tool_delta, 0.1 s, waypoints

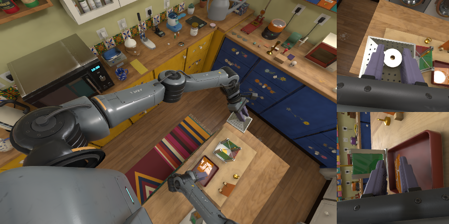R 219 876 -25, 90 40 17, -29 85 -45, 26. L 420 649 275, 58 64 -50, -65 0 -76, 31. Base. Camera 958, 0 90 43, 100 0 0

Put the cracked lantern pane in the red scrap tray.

R502498494499500500499 L500500500500500500469 B500501500
